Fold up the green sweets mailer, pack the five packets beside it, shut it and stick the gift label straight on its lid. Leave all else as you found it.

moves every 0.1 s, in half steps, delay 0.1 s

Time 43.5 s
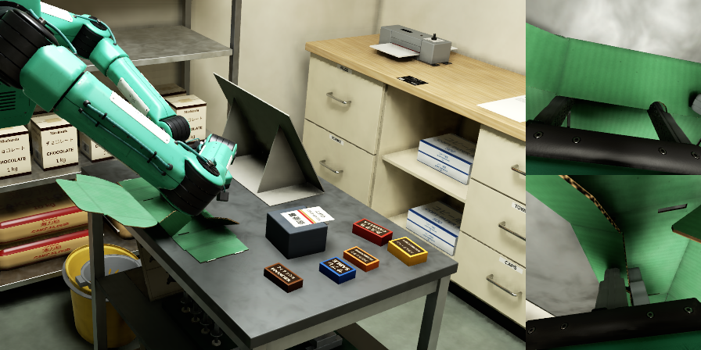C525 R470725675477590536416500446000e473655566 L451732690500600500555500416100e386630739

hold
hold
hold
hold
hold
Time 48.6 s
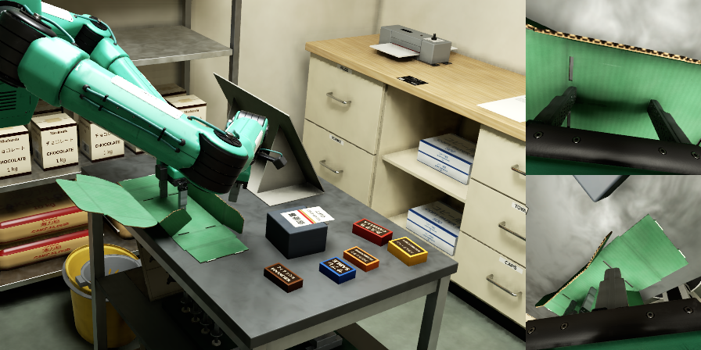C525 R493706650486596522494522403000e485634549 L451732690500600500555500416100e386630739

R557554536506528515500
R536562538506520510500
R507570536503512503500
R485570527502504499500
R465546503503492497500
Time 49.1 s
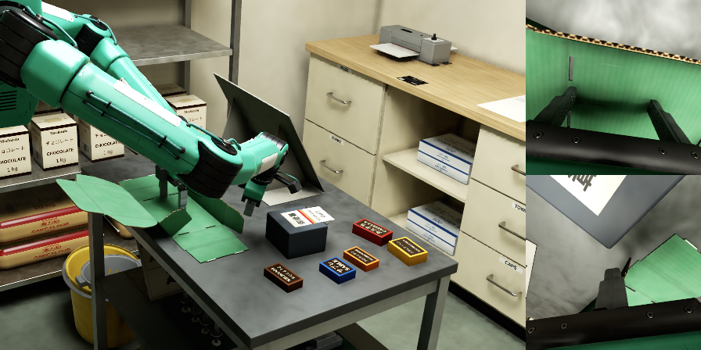C525 R502721659482594529475524406000e482641559 L451732690500600500555500416100e386630739

R452518476504480494500
R444502460505474490500
R437502464505472490500
R437502486507468491500
R440502510507464491500
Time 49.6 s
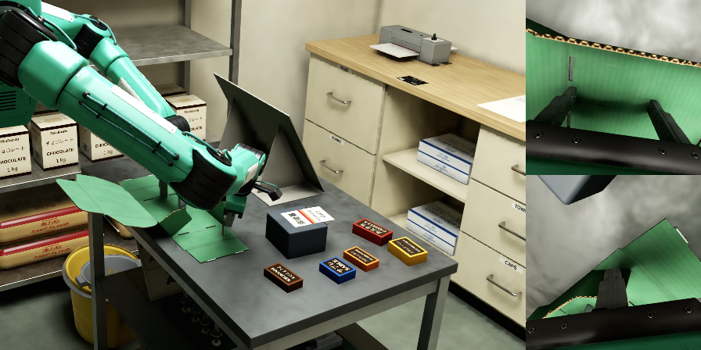C525 R489725653482594529495529404000e480644552 L451732690500600500555500416100e386630739

R441498531510464492500
R444498543512466493500e502506527
R454498548514466492500
R472500549514464492500
R490502547514464492500
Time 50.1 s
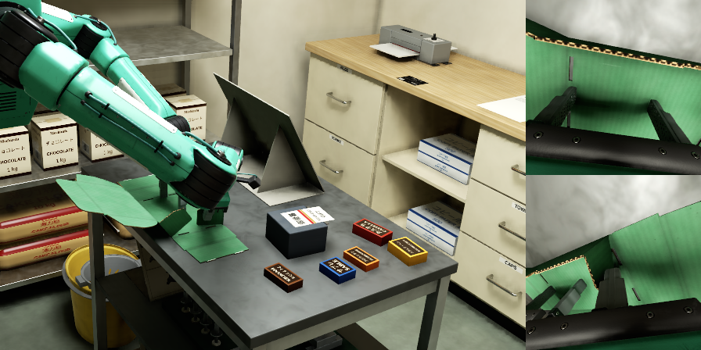C525 R476725662480592533528537412000e480645555 L451732690500600500555500416100e386631739

R507502545513468491500
R515500544510476494500
R515498539505488496500
R510498526502496499500
hold
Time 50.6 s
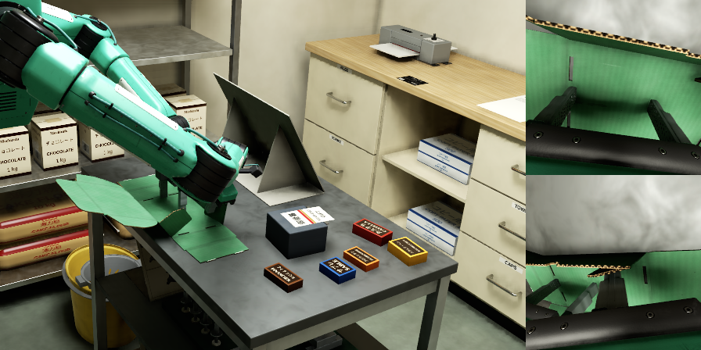C525 R478725672478591536548542423000e479647565 L451732690500600500555500416100e386630739

hold
hold
R496470489
R494440479499500498500
R499432475496500495500
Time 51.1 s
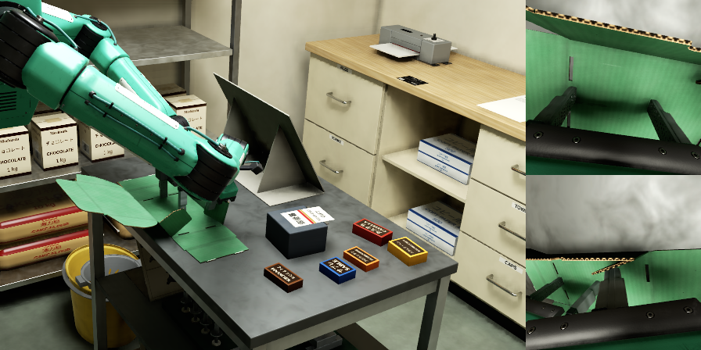C525 R478721672478591536548543423000e480646565 L451732690500600500555500416100e386630739

R503450475489500494500
R508470482481500490500
R511486485473500485500
R515496488469500482500
R518498486469500482500
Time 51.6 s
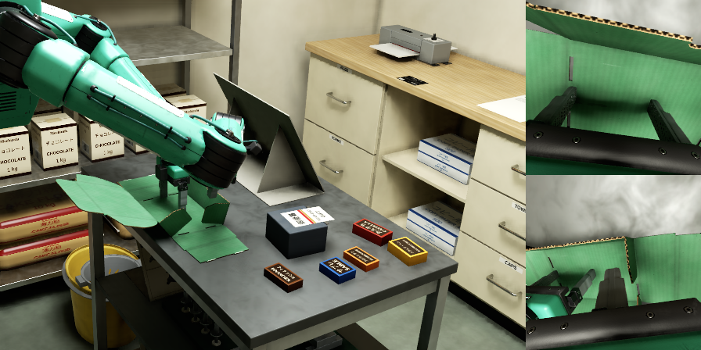C525 R479712666487597522551526418000e484638563 L451732690500600500555500416100e386631739

R518500485469500482500
R516504485471500481500
R506516489480500488500
R498528490492500495500
R483530485
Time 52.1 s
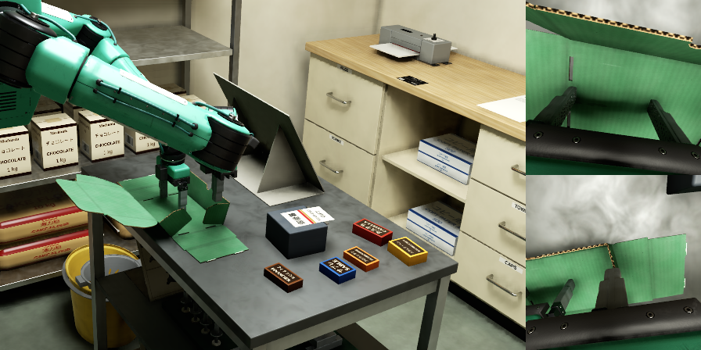C525 R483714663500600500553500415000e486635573 L451732690500600500555500416100e386630739

R472520479
R472492472
R484464465
R510472443
R531500419e507480424
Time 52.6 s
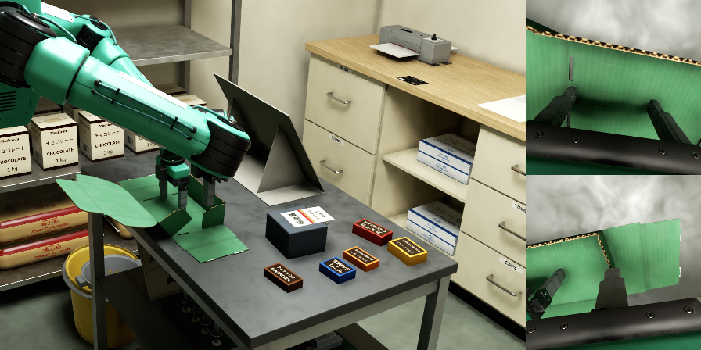C525 R478712655500600500553500415000e486635568 L451732690500600500555500416100e386630739

R542518404e503480413
R547518405
R544520404
R543522411
R533538429
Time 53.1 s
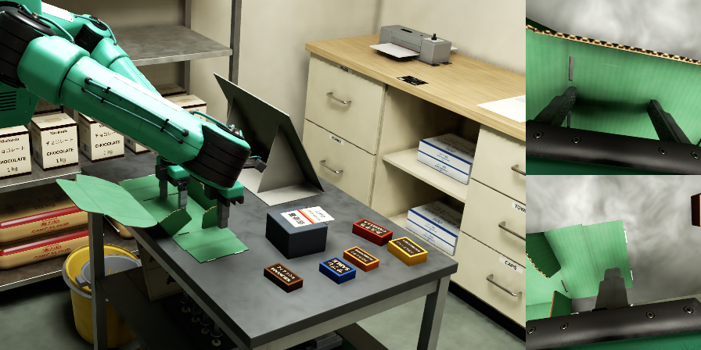C525 R489716631500600500553500415000e486630546 L451732690500600500555500416100e386630739

R522552453
R509564479
R501566497
R497554503
R499532503
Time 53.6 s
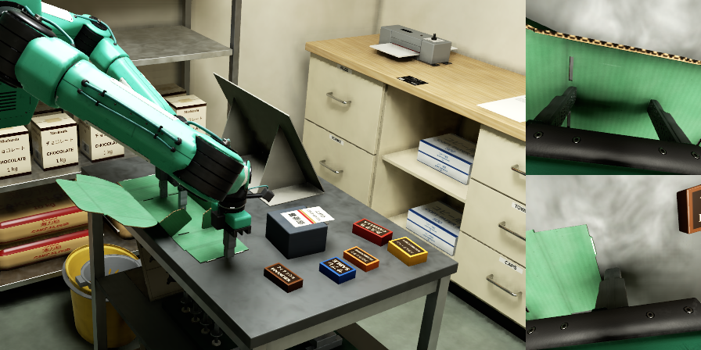C525 R493731622500600500553500415000e483634540 L451732690500600500555500416100e386630739

R500514500
hold
hold
R494506511
R488502520
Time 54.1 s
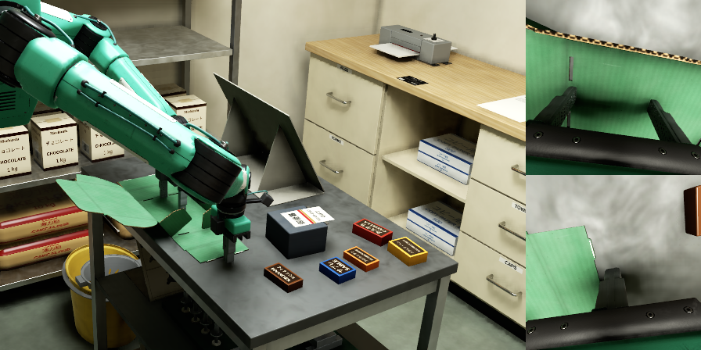C525 R493733622500600500553500415000e482635541 L451732690500600500555500416100e386630739

R486502520
hold
hold
hold
R497494503
R497482503e506488500
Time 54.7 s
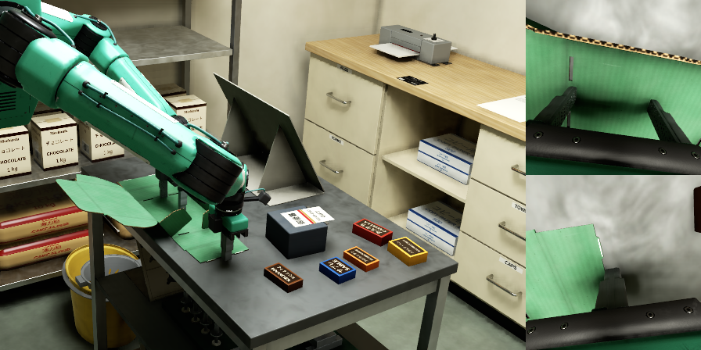C525 R491733624500600500553500415000e482636543 L451732690500600500555500416100e386630739

R498466505
R495454510
R491446516
R487446522
R482448531
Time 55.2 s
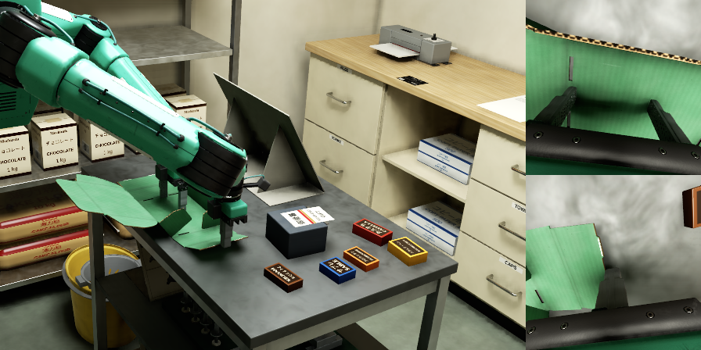C525 R490723626500600500553500415000e484632542 L451732690500600500555500416100e386630739

R478452537
R475460542
R475468542
R484482530
R494492513
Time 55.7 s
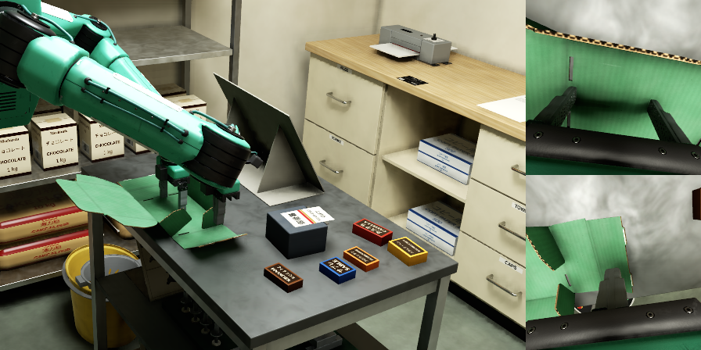C525 R485713635500600500553500415000e486630546 L451732690500600500555500416100e386630739

hold
hold
R509480486500500500540
R517462476500500500540
R507460495500500500540
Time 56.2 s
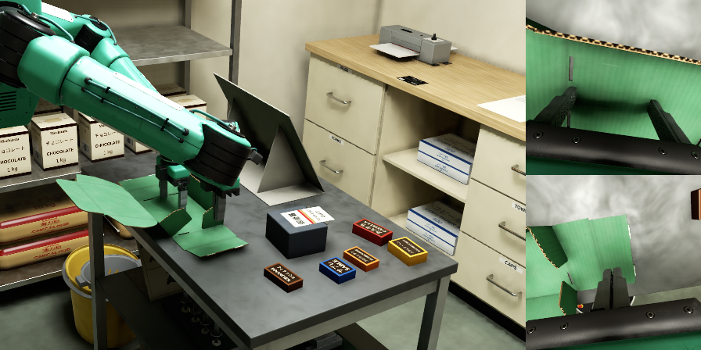C525 R486710633500600500553500415012e486629546 L451732690500600500555500416100e386630739

R486472529500500500540
R470478556500500500540e510500554
R467482564498500501528
R478488543
R489496517
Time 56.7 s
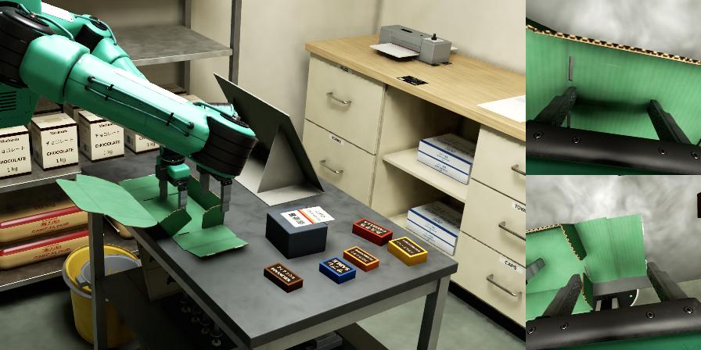C525 R481703643500600500553500415090e488627552 L451732690500600500555500416100e386630739

hold
hold
L494482500
R496500506 L494436500
R480500527 L499396503
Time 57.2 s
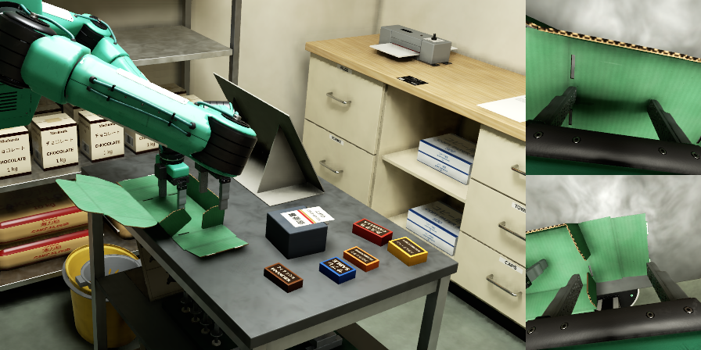C525 R481703644500600500553500415090e488628554 L450730690499600500555500416100e386630740

R460502552 L495388504499498498500
R448504565 L490410519496490500500e483448532
R449506569 L488440537491482499500
R452506570 L486468553489474498500
R453508567 L486484563486466497500
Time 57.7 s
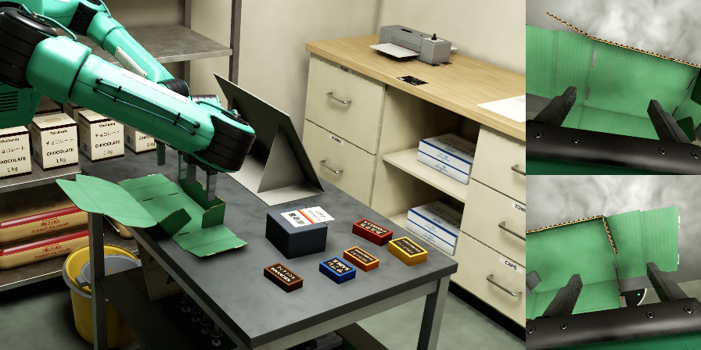C525 R472704658500600500553500415090e487631567 L449708695501600496562496422100e381617749

R455514560 L484494569485464495500
R461528549 L484494569485464495500
R477558530 L484494569485464495500
R490588513 L485494568485464495500
R497600499 L485496568485464495500
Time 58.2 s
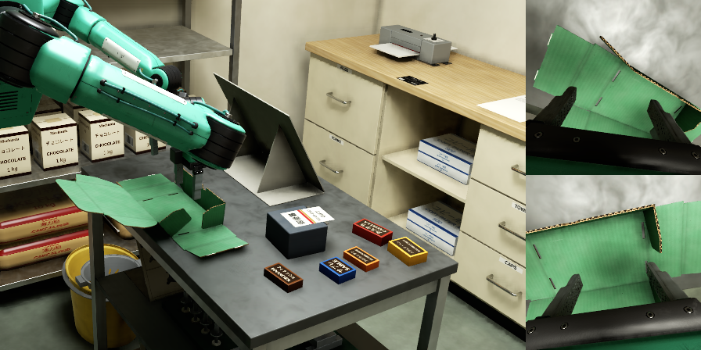C525 R463714671500600499553499415090e483638582 L445706713508598484583484447100e364617758

R499592498502500499500 L486494563485466495500
R499566498e483522511 L490496540490478497500
R499542496
R501528497
R500526496 L499500496
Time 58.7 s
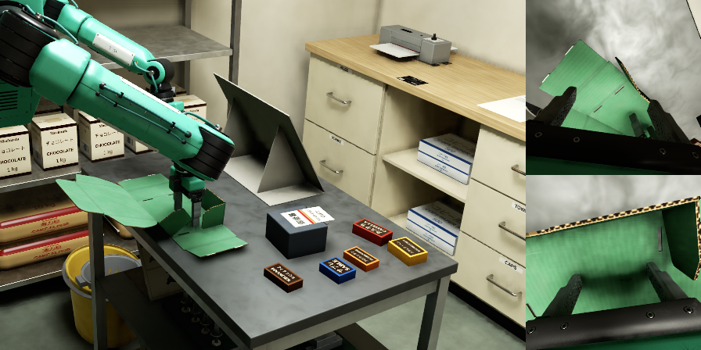C525 R463732671500600500553500415090e478645585 L443705724515596478591478466100e352617762

R499526498
R499532498
hold
hold
hold
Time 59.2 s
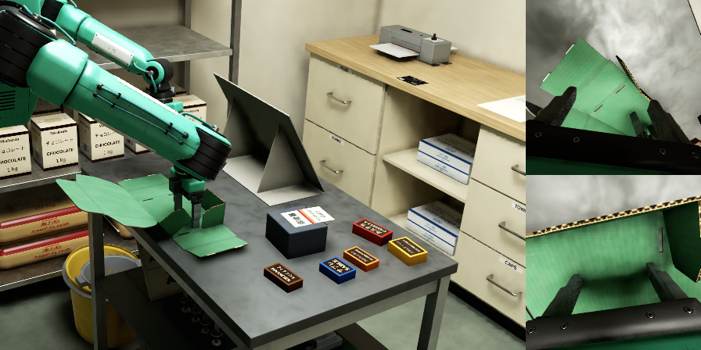C525 R463732671500600500553499415090e477646586 L443705723515597478591479465100e352617762

hold
L504500500
L506500500
hold
hold
L501500502
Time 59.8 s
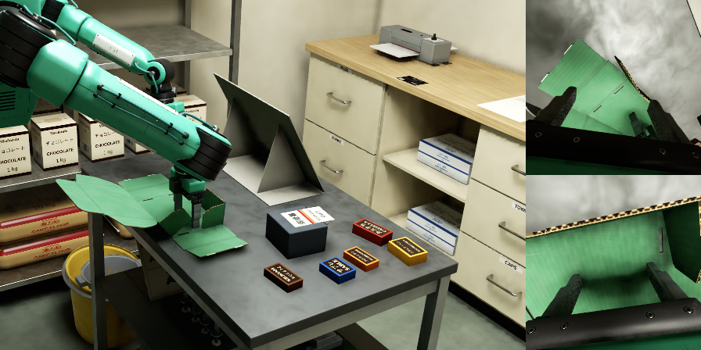C525 R463732671500600499553499415090e477646586 L444705723514597478591479465100e353618762

hold
L513508510496494501460
L539526530489484500460
L558546540485476499460
L556562530487478499460
L543568507491486499460e542540469
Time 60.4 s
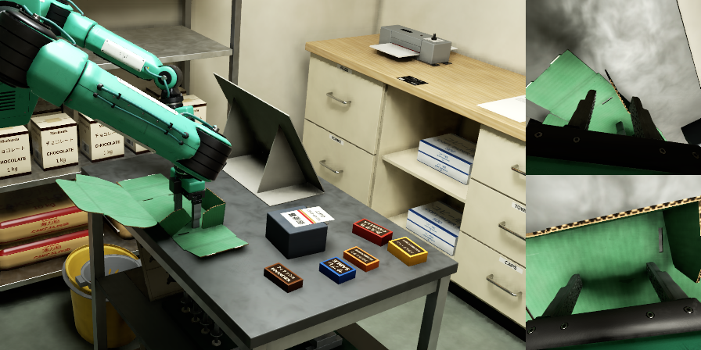C525 R463732671500600499553499415090e477646586 L452712729517595473595477478037e357622759

L528572485497496499473
L506562472501504497500
L474532467502514495500
L451506467505520492500
R499532498 L439500464505526492500
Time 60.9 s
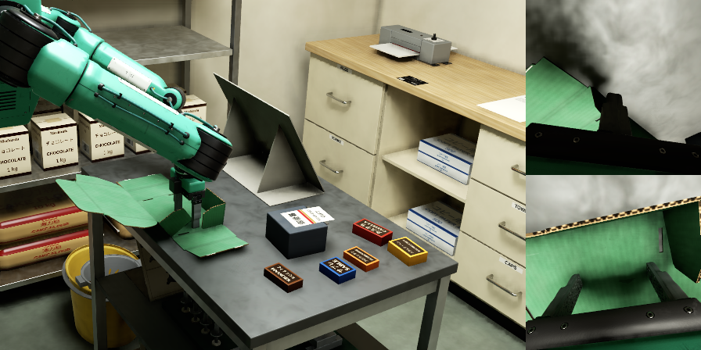C525 R463732671500600499553499415090e477646586 L453725724519594471594474476000e362630754

L447502456505530492500
L471502447505534492500
L495500438506534489500
L513498433504536488500
L520498436501536485500
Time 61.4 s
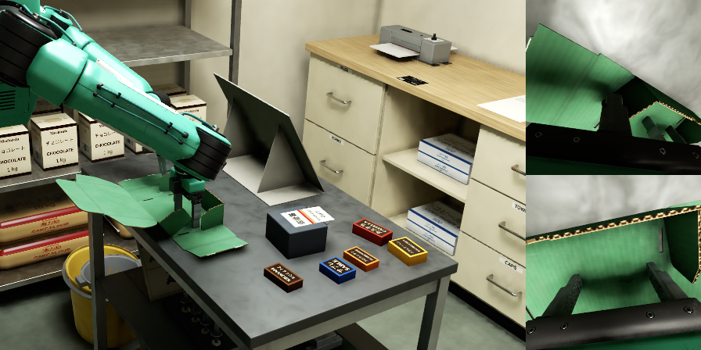C525 R463732671500600499553499415090e477646586 L445725711519594471580468450000e356630756

L528500446500534483500
L535502463500534483500
L541502480501534485500
L544504492501530487500
L544502498503520490500
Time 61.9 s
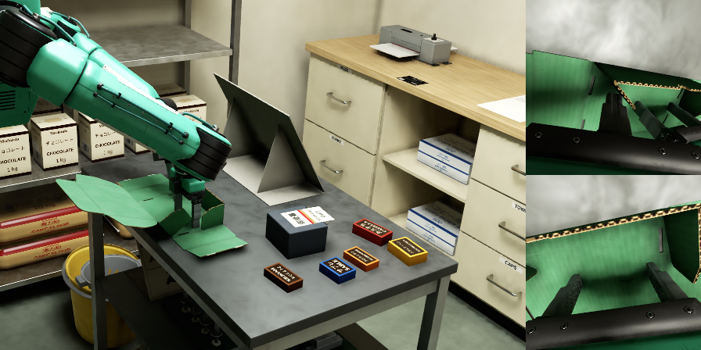C525 R463732671500600499553499415090e477646586 L453725700522591465556459428000e362633752

L539500500e531500486
L523498500
L507500502500500500500
hold
hold
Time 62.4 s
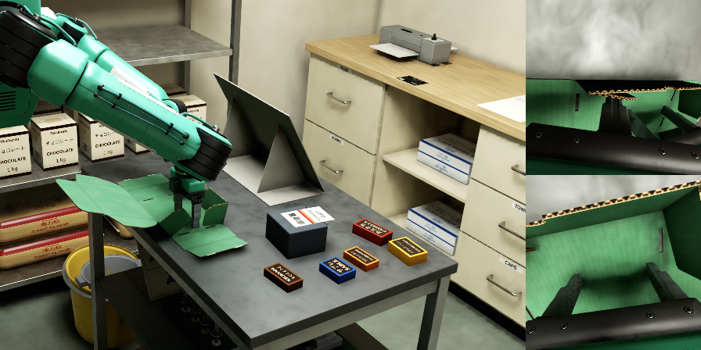C525 R463732671500600499553499415090e477646586 L459725700523591464550458424000e368634749

hold
L490468502
L481438505
L478434511505500502500
L480450514509500507500
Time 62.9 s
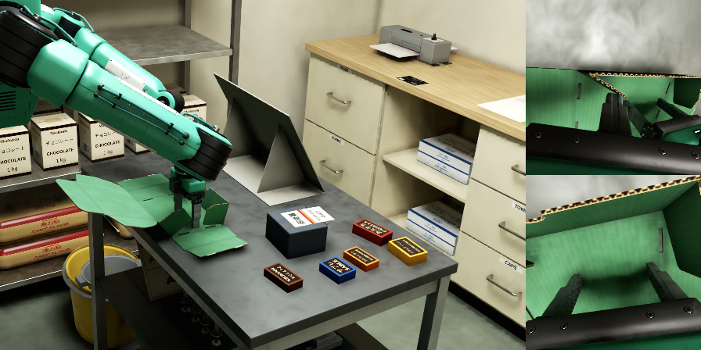C525 R463732671500600499553499415090e477646586 L456717701523591465550458424000e365630752

L485470517518500512500
L492486518524500518500
L495496519529502519500
L494500524529500521500
L492502524529500521500e549470483
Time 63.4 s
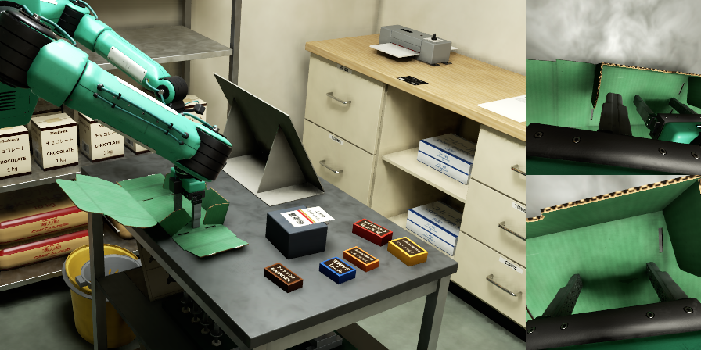C525 R463732671500600499553499415090e477646586 L453711705511598483553480418000e369621754

L495504521529500519500e550478479
L494516513520500512500e533498481
L490530502e511512489
L478530493501500502500
L468518483
